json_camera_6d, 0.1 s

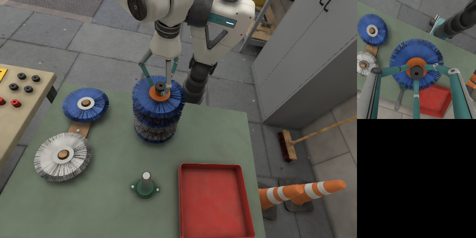R -62 -114 622, -17 52 84, 97 26 3, 46, tips 0 -30 199, 26 15 200, -25 14 199. Base. Camera 782, 17 -52 -84
{"arm": {"position": [-0.062, -0.114, 0.622], "rotation": [0.198, -0.816, 0.543, 0.966, 0.258, 0.035], "gripper": 0.046, "thumb": [0.000, -0.030, 0.199], "index": [0.026, 0.015, 0.200], "middle": [-0.025, 0.014, 0.199]}, "base": [0.000, 0.000, 0.000]}

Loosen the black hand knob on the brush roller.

{"arm": {"position": [-0.061, -0.114, 0.621], "rotation": [0.196, -0.817, 0.543, 0.966, 0.256, 0.036], "gripper": 0.039, "thumb": [0.000, -0.026, 0.199], "index": [0.022, 0.012, 0.200], "middle": [-0.021, 0.012, 0.199]}, "base": [0.000, 0.000, 0.000]}
